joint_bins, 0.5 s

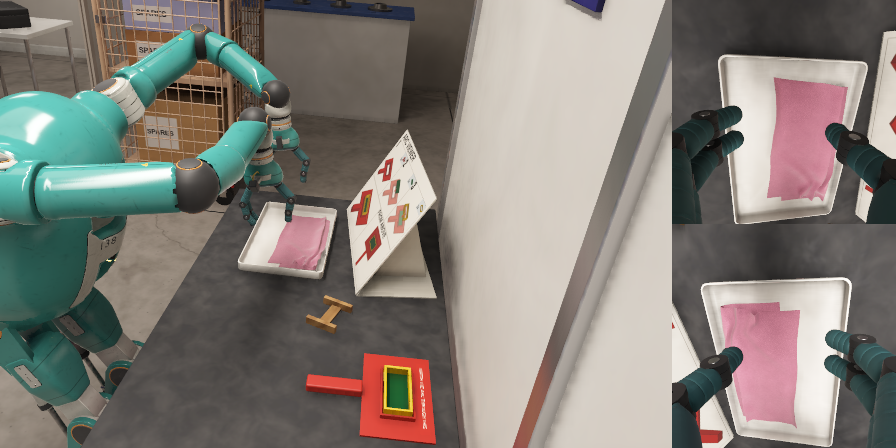R joints 113 16 -71 80 -98 92 88, 463 137 133, 15 1 -99, -99 1 -15, 68, tips 0 -43 146, 12 42 147, -12 42 147. L joints 129 96 -114 115 -82 67 40, 466 362 133, 15 0 -99, 99 -1 15, 68, tips 0 43 145, 12 -42 147, -12 -42 147. Torso joints 428. Base. Camera 688 -982 773, -5 87 -50, 99 10 6

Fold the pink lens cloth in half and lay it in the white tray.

133 135 130 175 126 137 169 141 128 128 128 128 128 128 128 128 128 134 167 136 167 115 141 135 142 128 128 128 128 128 128 128 128 128 128 128 128 128
